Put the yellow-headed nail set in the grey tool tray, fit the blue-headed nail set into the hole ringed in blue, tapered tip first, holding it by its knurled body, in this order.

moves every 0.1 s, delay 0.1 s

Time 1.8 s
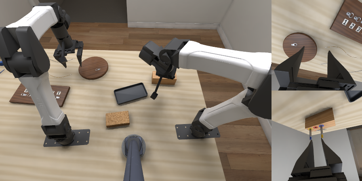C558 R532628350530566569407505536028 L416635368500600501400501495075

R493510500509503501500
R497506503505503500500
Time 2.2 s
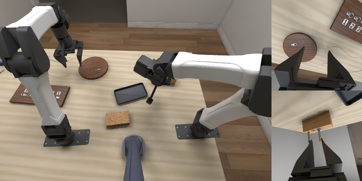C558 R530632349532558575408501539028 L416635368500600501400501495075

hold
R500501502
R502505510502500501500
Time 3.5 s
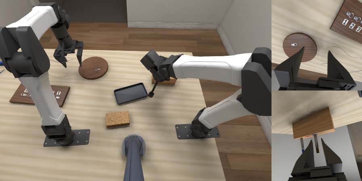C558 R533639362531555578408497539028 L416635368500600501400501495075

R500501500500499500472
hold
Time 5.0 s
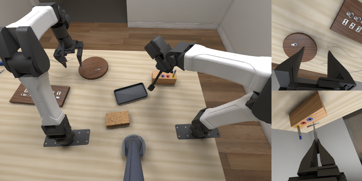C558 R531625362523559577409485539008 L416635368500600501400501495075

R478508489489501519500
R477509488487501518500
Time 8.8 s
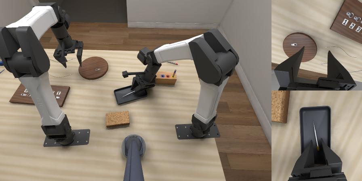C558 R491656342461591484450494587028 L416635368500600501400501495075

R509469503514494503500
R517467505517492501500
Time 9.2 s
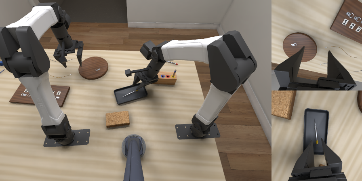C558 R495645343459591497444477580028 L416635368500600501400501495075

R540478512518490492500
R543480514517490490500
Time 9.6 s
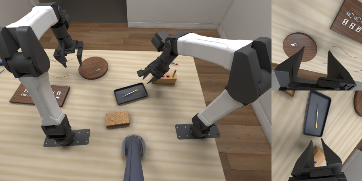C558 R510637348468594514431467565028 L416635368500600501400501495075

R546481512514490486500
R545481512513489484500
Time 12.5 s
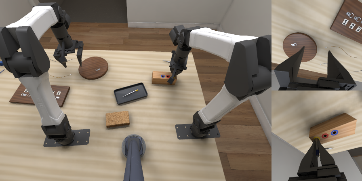C558 R548644361509596527404501528008 L416635368500600501400501495075

hold
R501491500
R501480500
R501467500
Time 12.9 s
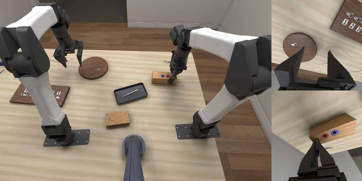C558 R548643361509596527404501528008 L416635368500600501400501495075

R499461500
R492466502499500500500
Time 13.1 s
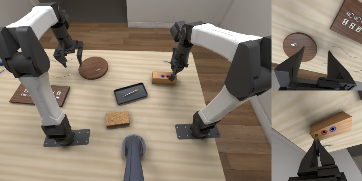C558 R548638361509596527404501528008 L416635368500600501400501495075

R484474503497500501500
R474485504496500501500
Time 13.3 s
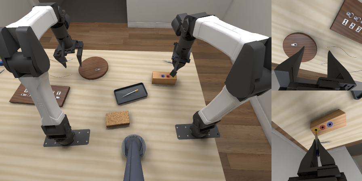C558 R547631362509596527404501527008 L416635368500600501400501495075

R469492504495500502500
R474499502496500502500
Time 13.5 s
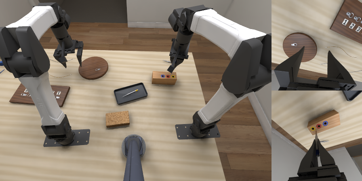C558 R543627362508597525404501527008 L416635368500600501400501495075

R482503501497500501500
R491506500
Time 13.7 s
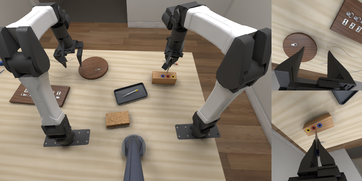C558 R537627363506597522404500527008 L416635368500600501400501495075

R496507500
hold
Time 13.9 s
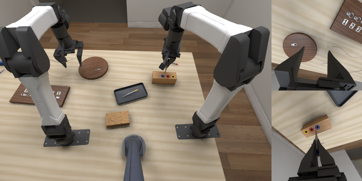C558 R535628363507598521404501527008 L416635368500600501400501495075

R500503500
hold
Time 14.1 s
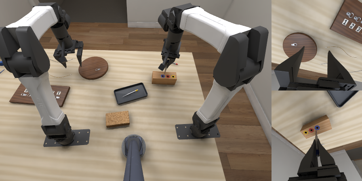C558 R535629363506598521404501527008 L416635368500600501400501495075

R499501500
R499501500
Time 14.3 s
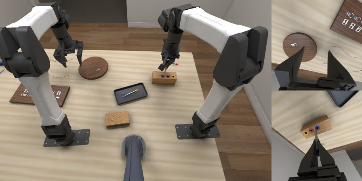C558 R535629363507598521404501527008 L416635368500600501400501495075

R498504499500500501500
R496508499500500502500
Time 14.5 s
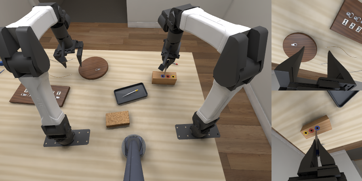C558 R535629363506598520404501527008 L416635368500600501400501495075

R496512499
R497515500
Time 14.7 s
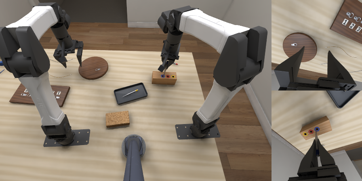C558 R534631363505598520404500527008 L416635368500600501400501495075

R498517498
R497517497
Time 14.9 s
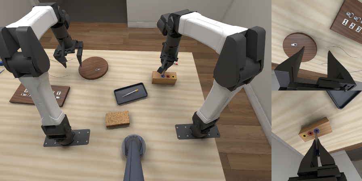C558 R534634363505598520404499527008 L416635368500600501400501495075

R497516496
R498514497
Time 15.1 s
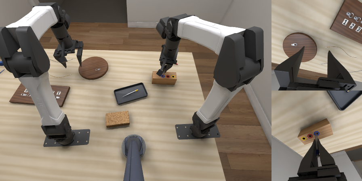C558 R533637362505598521404499527008 L416635368500600501400501495075

R499512497
R500510498
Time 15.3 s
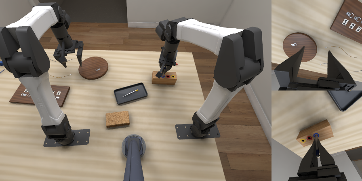C558 R533640362505598521404499527008 L416635368500600501400501495075

R501507501
R503504504
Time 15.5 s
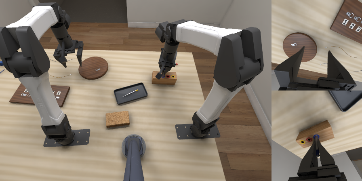C558 R533642362505598521404499527008 L416635368500600501400501495075

R503504506
R503504508
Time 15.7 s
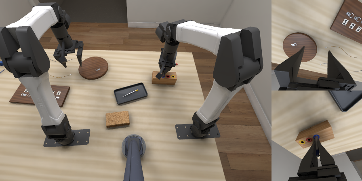C558 R534642362505598520404499527008 L416635368500600501400501495075

R501503506502500500500
R500503502505500499500
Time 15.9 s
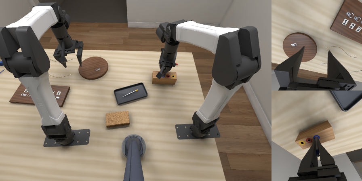C558 R534643363505598519404499527008 L416635368500600501400501495075

R499504499507500498500
R500504498507501498500
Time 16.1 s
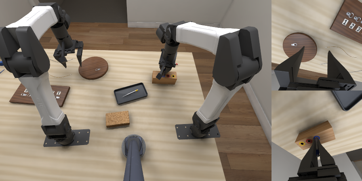C558 R534643363505597522404499527008 L416635368500600501400501495075

R500503499505501499500
hold
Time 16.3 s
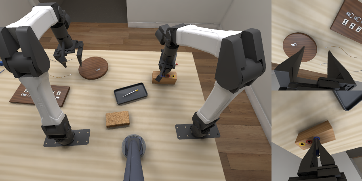C558 R534644363506596527404498527008 L416635368500600501400501495075

hold
R500502499500500499520
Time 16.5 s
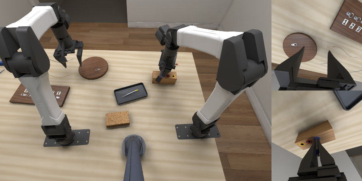C558 R534644363506596528404498527008 L416635368500600501400501495075

R500500499
R500492500
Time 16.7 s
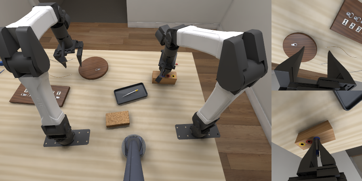C558 R533644362506596528404498527021 L416635368500600501400501495075

R500481500
R499467499
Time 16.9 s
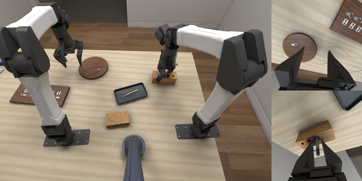C558 R533642362506596528404499527028 L416635368500600501400501495075

R499457496500500500540
R496458486500500500540
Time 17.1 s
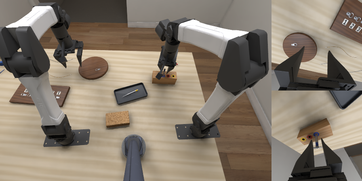C558 R533635362506596528404499527039 L416635368500600501400501495075

R493464477500500500526
R493475474
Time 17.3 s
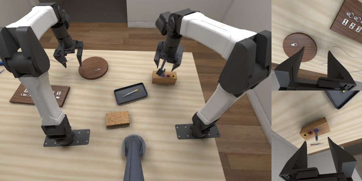C558 R532628359506596528404499527075 L416635368500600501400501495075

R494484478
R496492486
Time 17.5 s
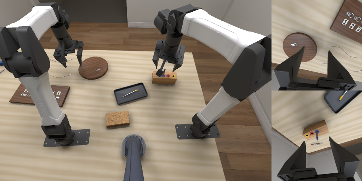C558 R531623354506596528404498527075 L416635368500600501400501495075

hold
R500499498
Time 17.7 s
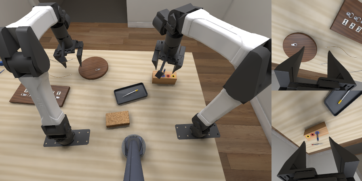C558 R530622352506596528404498527075 L416635368500600501400501495075

hold
R501500500500501499500
hold
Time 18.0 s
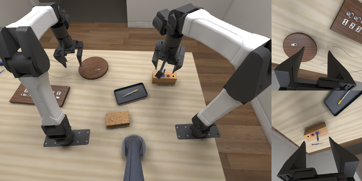C558 R530622352506596528404498527075 L416635368500600501400501495075

hold
hold
